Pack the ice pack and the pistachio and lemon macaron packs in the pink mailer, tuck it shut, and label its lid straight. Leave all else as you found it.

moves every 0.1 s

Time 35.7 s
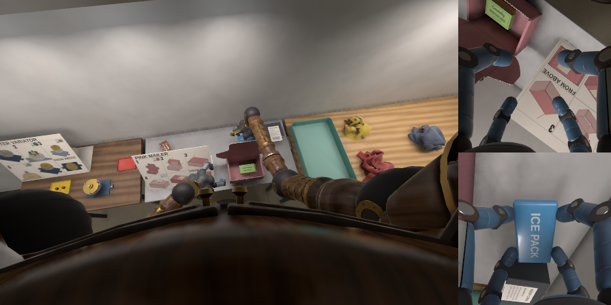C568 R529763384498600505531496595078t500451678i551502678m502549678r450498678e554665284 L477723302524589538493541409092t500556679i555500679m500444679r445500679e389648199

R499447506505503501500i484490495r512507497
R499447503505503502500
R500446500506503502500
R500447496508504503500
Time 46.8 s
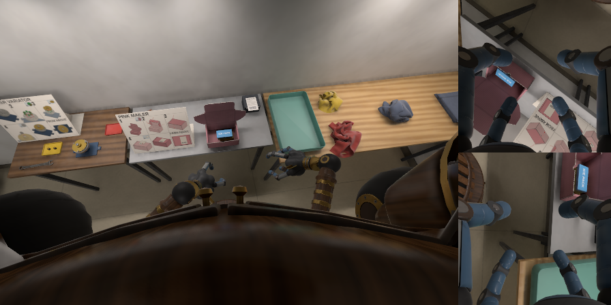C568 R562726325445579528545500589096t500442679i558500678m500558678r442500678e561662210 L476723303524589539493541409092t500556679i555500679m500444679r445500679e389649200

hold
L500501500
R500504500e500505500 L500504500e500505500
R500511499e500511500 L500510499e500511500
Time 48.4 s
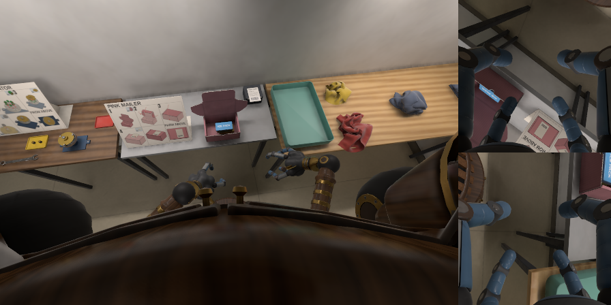C568 R562728325445579528545500589096t500442679i558500678m500558678r442500678e562663210 L477725303524589538493541409092t500556679i555500679m500444679r445500679e390649200

R500517499e500520499 L501517500e500520500
R500513500e500519499 L501513500e499519500
R500506500e500511500 L500506499e499511500
hold
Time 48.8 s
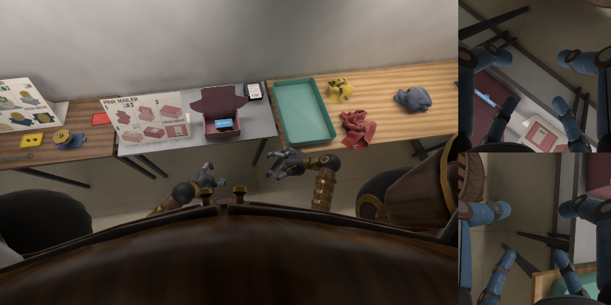C568 R562726325445579528545500589096t500442679i558500678m500558678r442500678e562662210 L477723303524589539493541409092t500556679i555500679m500444679r445500679e389648200

hold
hold
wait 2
Rt500496502i508500502m500504502r493500502
Rt500481504i531500504m500519504r469500504 L500500500
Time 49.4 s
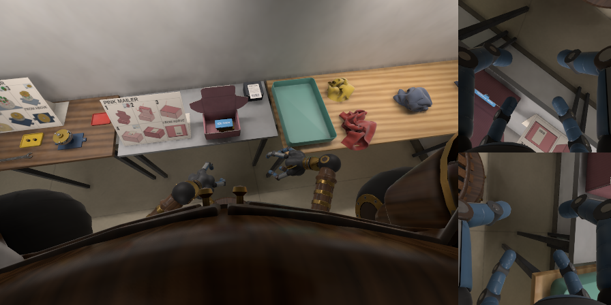C568 R562726325445579528545500589098t500441679i559500679m500558679r441500679e562662210 L477723303524589538493541409092t500556679i555500679m500444679r445500679e389648200

Rt500462503i560500496m500536503r440500496
Rt500457499i572500482m500542500r428500481
Rt500469496i557500476m500534496r443500476
Rt500484496r469500482
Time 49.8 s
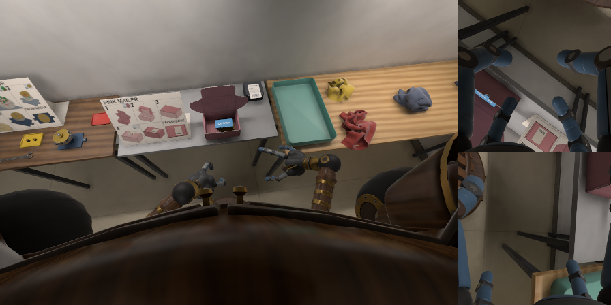C568 R562726325445579528545500589186t500396681i633500668m500601681r368500668e562662210 L477723303524589538493541409092t500556679i555500679m500444679r445500679e389648200

Rt500494498r486500490
Ri505500495m500503499
hold
hold
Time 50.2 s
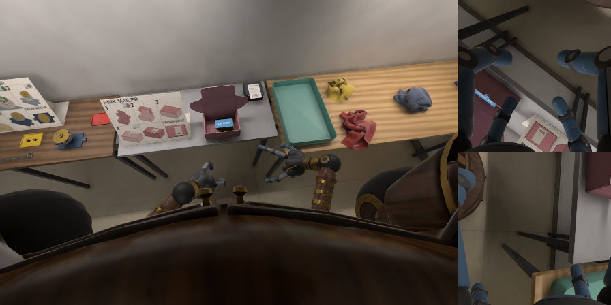C568 R562726325445579528545500589195t500390678i645500658m500609679r354500658e562662210 L477723303524589538493541409092t500556679i555500679m500444679r445500679e389648200

hold
Lt500507501i507500501m500493501r493500501
Lt500530502i531500502m500469502r469500502
Lt500559494i555500496m500441495r441500495
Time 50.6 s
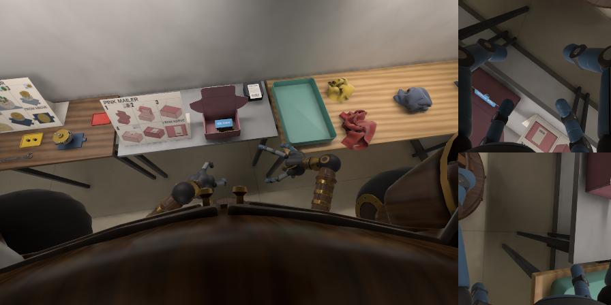C568 R562726325445579528545500589195t500390678i646500657m500609679r355500658e562662210 L477723303524589538493541409129t500575681i573500681m500427681r427500681e389648200

Lt500561486i569500484m500434485r435500486
Lt500550479i554500481m500446480r446500480
Lt500526484i532500485
Lt500512491i513500492
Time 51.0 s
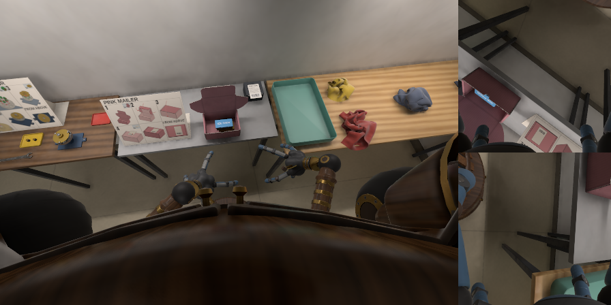C568 R562726325445579528545500589195t500390678i646500657m500609679r355500658e562662210 L477723303524589538493541409196t500626667i636500663m500364663r365500663e389648200

hold
hold
hold
R494495508t500503500m500498500 L502500511501499501500t500496504i499500501m500501501r501500501
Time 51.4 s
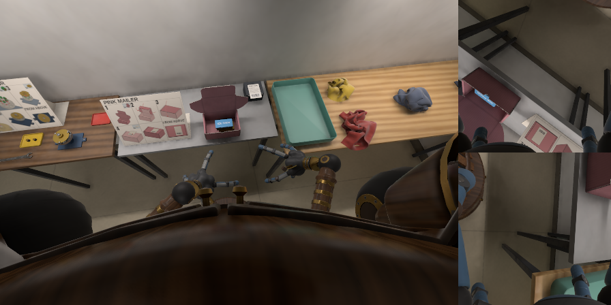C568 R562726326445579528545500589195t500390678i646500657m500609679r355500658e562662210 L477723303524589539493541409196t500637659i638500662m500362662r363500662e389649200

R488490517500499500500t500509500m500493500 L504500524503498502500t500490509i492500504m500508504r508500504
R481485528500498500500t500513500m500487500 L507501537504496502500t500487511i487500508m500513508r513500508
R475480536500497500500t500511500m500488500 L509501547505495503500t500489509i487500507m500512507r512500507e528523525
R475477539500497499500t500508500m500488500 L509500552507494505500t500490508i489500507m500510507r510500507e530523529
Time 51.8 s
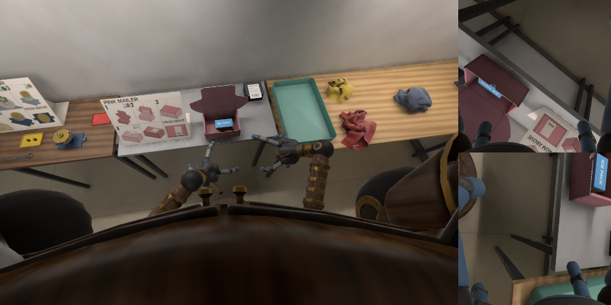C568 R553718339444579526542500591172t500404679i646500657m500596679r355500658e563666219 L480724322518587546497547412196t500623671i625500669m500374669r375500669e399656208

R476475539500496500500t500505500m500488500 L510500552509493505500t500491506i490500507m500510507r511500508e532520528
R477473539500495500500t500505500m500488500 L510500550510492505500t500490506i488500508m500513508r513500508e532518527
R478472539500495500500t500506500m500489500 L510500549511491505500t500491504i488500507m500514507r514500506e532516527
R480471538500494500500t500507500m500495500 L510500550511492505500t500492503i487500505m500514505r510500504e532513528
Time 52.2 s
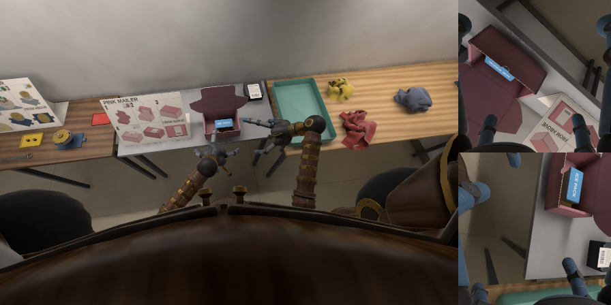C568 R543706357443579522536500593151t500411679i646500657m500582679r355500658e563670238 L484724345505580560503560420196t500611678i612500677m500388677r390500678e413665220

R482470538500493500500t500508500m500496500 L510500550511493504500t500494501i495500502m500505502r504500501e531511529
R483470539500491500500m500499500 L509501550510494503500t500495501i496500501m500503501r504500501e530510530
R482470539500490500500t500503501i498500502m500488500r501500500 L508501551508495503500t500505498i495500502m500505502r505500502
R480472539500490500500t500498500i500500501m500499500r499500499 L508500551507496502500t500497501i480500504m500521504r520500504
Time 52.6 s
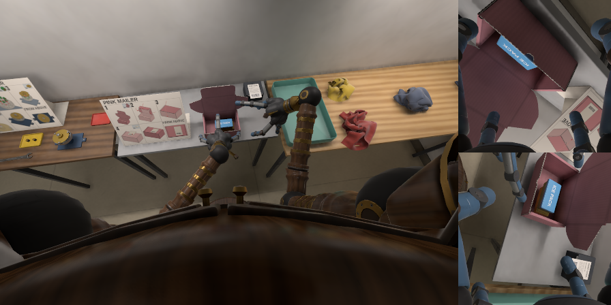C568 R535693374440579513522500598138t500418679i645500658m500576679r357500660e560670263 L488724369495571570507570429194t500609678i605500680m500395680r395500680e428669233

R478475539500489501500t500503500 L508500548506497502500t500501500i498500500m500502500r501500500
R475478539500489501500r497500497 L506500538504498501500t500493502i497500500m500502500r503500500
R471481539500489501500r496500496 L504499526503498500500t500499499i509500497m500490497r491500497
R468485538500489502500 L501499512t500499499
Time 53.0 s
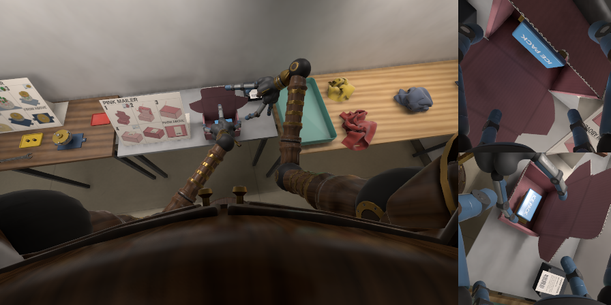C568 R523685391437578501504502600139t500420679i646500658m500579679r357500661e557663288 L490724384491567573508574433186t500604679i602500680m500398680r399500680e438670244

R466488537501490502500 L500499502501500500500
R464490536501491501500 Lt500501500
R463492536501492501500
R462495535501493502500
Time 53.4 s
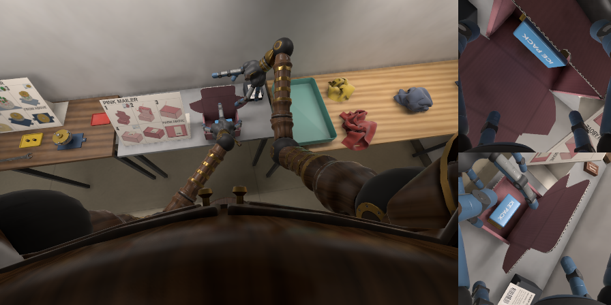C568 R507681408435576492489502599139t500420679i646500658m500579679r357500661e552653310 L490724384491567574508574433190t500605679i605500679m500395679r396500679e439670245

R463496533502494502500
R471497526502496502500
R480498518501498501500
R490499508
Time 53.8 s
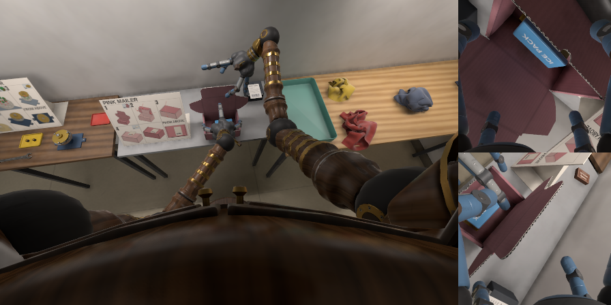C568 R496680419434574487482501598139t500420679i646500658m500579679r357500661e548642323 L490724384491567574508574433190t500605679i605500679m500395679r396500679e439670244

R497499501502500500500
hold
hold
hold
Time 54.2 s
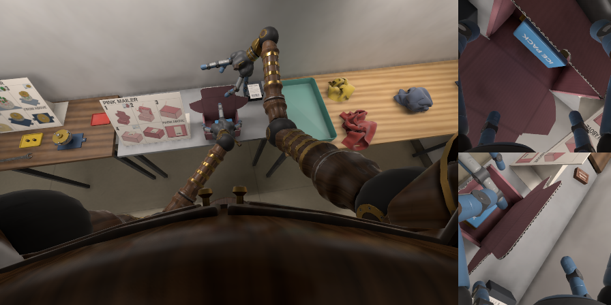C568 R495680419434575488482500598139t500420679i646500658m500579679r357500661e547642324 L490724384491567574508574433190t500605679i605500679m500395679r396500679e439670245

hold
hold
R499499498
hold
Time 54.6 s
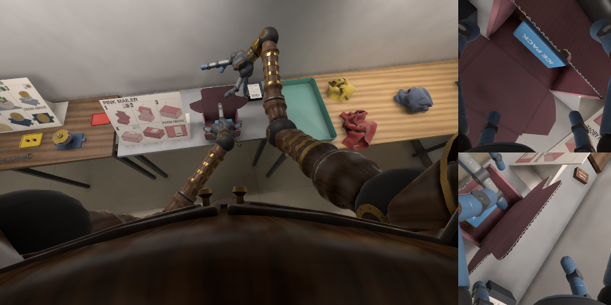C568 R495680419434575489482500598139t500420679i646500658m500579679r357500661e547642323 L490724384491567574508574433190t500605679i605500679m500395679r396500679e439670245

hold
hold
L499503502
R500501499 L499507505
R500507499 L498511509
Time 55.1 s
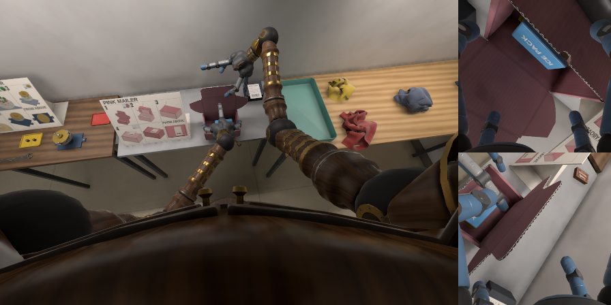C568 R495681419434575489482500598139t500420679i646500658m500579679r357500661e547642323 L490726385491567574508574433190t500605679i605500679m500395679r396500679e440670246

R499516499499501500500 L497515512
R499527499499502500500 L497515509
R499532496500503500500 L499512505
R501522483501509500500 L500508502
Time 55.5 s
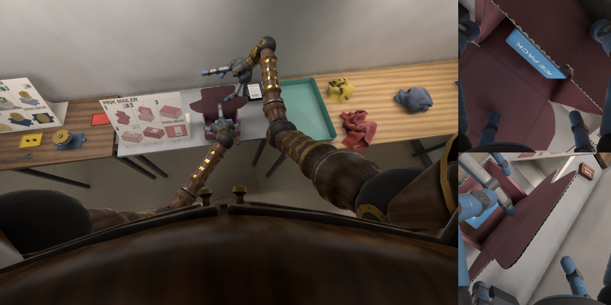C568 R495692419434574489485501599139t500420679i646500658m500579679r357500661e548643321 L489733389491567574508574433190t500605679i605500679m500395679r396500679e442670249

R501508471501514499500 L499505500500499500500
R491501468501515499500r497500497 L499502498
R480500471500514499500r496499496 L499502499500500500500
R471500479500510499500 Li500501501
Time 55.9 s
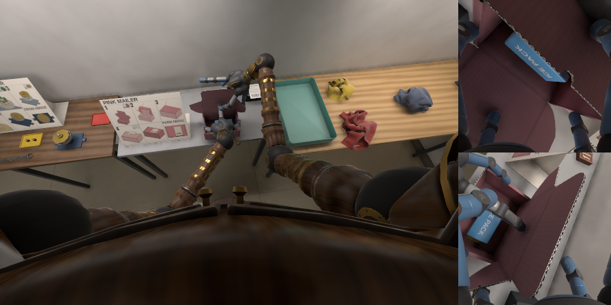C568 R491694408435576504506500600139t500420679i646500658m500579679r357502660e547657302 L489734390491566574508575434190t500605679i605499678m500396679r395499678e442670250

R467500486502506499500r496498496 Lr500502501
R465501491503501499500r496497496
R465501494504497499500r496497496 Li499502500r501503501
R467500499506493500500r496498496
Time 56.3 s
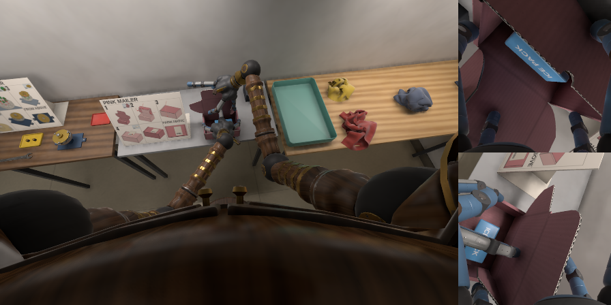C568 R477695404437577509508495600139t500420679i646500658m500579679r355499659e544659297 L489734391491566574508575434190t500605679i605499679m500395679r394499679e442670250

R471499504507491500500r496499496
R479499511505493500500r500500499 Li500503500
R487499515503495500500r498501496 Lr502504500
R493499513r500502499
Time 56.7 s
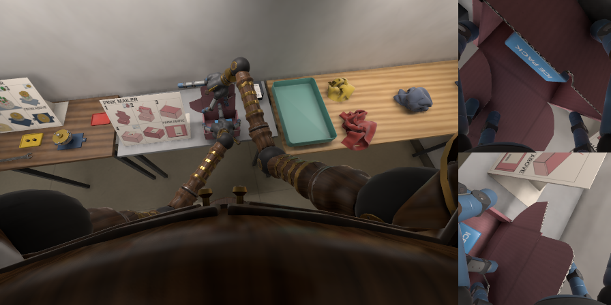C568 R467695408437577507497488599139t500420679i646500658m500579679r355498659e540655303 L489734391491567574508575434190t500605679i605499679m500395679r394499679e443670250

R496499510501499501500r500502499
Rr500502498 Li499503500r502504501
R501498499r500502498 Lr503504501
R505497492499503500500r498502496
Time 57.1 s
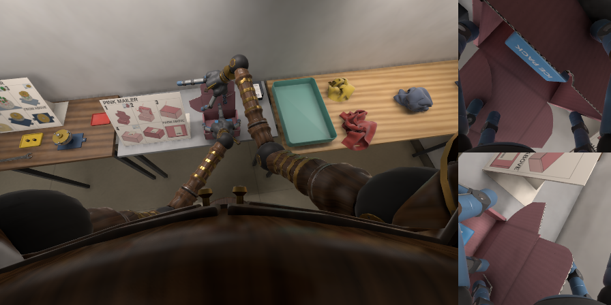C568 R466695411436577507496487599139t500420679i646500658m500579679r358499661e539653306 L489734391491567574508575434190t500605679i605499679m500395679r394500679e443670250

R511495487498507499500r496502494
R520489487496511499500r490502489 Li499503501
R527482490494514499500r487501487
R528472500494515499500
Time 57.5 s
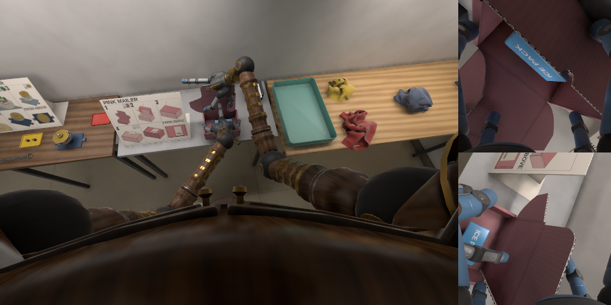C568 R475690406439578513513494599139t500420679i646500658m500579679r358501659e542658298 L489734391491566574508575434190t500605679i605500679m500395679r395500679e443670250

R521467509494513499500r491500492 Li498504501
R494473508496508499500r495499497 Lr503504501
R467482504498504499500r497499499
R451489498499501500500 L499502498
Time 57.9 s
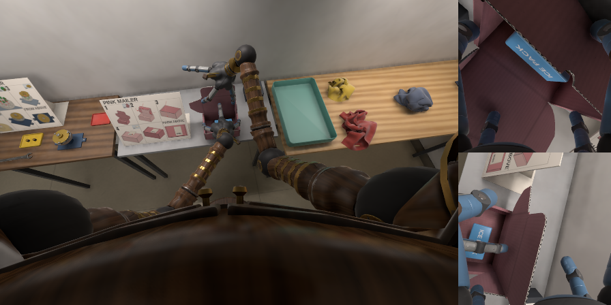C568 R473679409442580517527500596139t500420679i646500658m500579679r352500655e539656302 L489734391491566574508575434190t500605679i605500679m500395679r395500679e442670250

R447492495
R447494495
R448494495500499501500 Li498503500
R448495495
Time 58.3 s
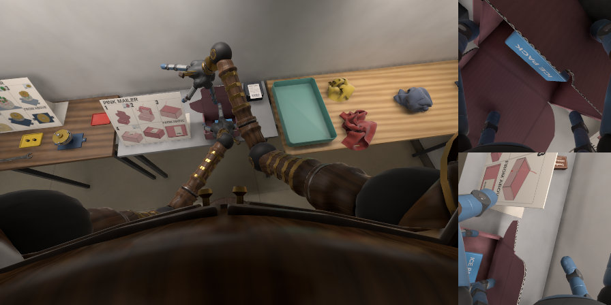C568 R449677408441580515526501597139t500420679i646500658m500579679r354500657e531651305 L489734391491566574508575434190t500605679i605500679m500395679r395500679e443670250

R449496499501499502500
R452498508501497503500
R457501517501495504500
R465506524502494505500
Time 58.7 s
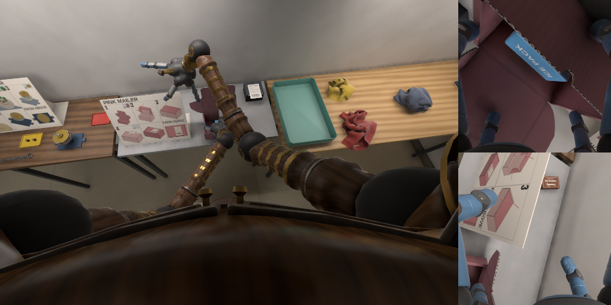C568 R427676412438578513522501598139t500420679i646500658m500579679r354500657e521642313 L489734391491566574508575434191t500605679i605500679m500395679r395500679e443670250

R473514526502494505500
R485526517501496503500 Lr502504501
R496536504501498501500
R499535492501503498500
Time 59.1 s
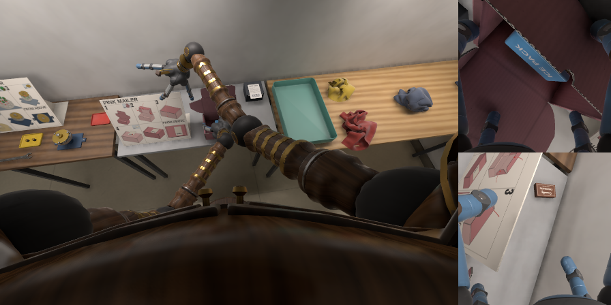C568 R419688419434575509514501599139t500420679i646500658m500579679r354500657e516633321 L490734390491567574508575434191t500605679i605500679m500395679r395500679e443670250

R498527484500508494500
R502519480499511492500
R510513479498514491500r498500498
R521509480498512492500r498499498
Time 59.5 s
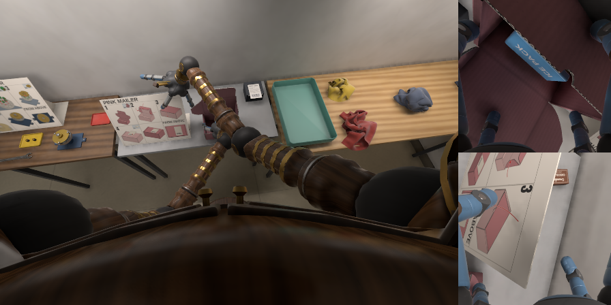C568 R420697412445582517530501596139t500420679i646500658m500579679r355502659e517641312 L490734390491566574508575434190t500605679i605500679m500396679r395500679e443670250

R531506482499507495500r498498498
R536502485501501498500
R538498489503495500500r498498498 Lr503503501
R535496493504489502500
